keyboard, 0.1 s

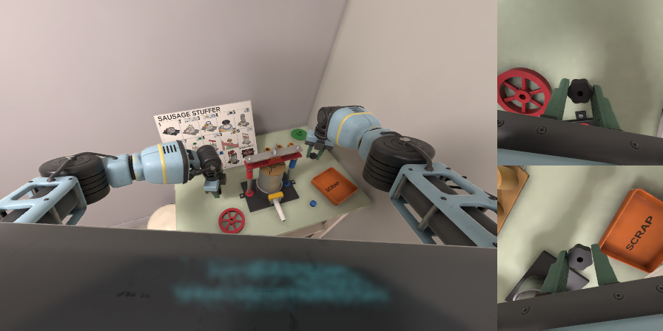R 296 557 519, 0 100 0, 94 0 -34, 32. L -132 616 365, 0 100 0, 7 0 100, 32. Base. Camera 687, 0 77 64, 100 0 0

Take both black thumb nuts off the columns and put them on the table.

R> d1 r1 x32 L> x31
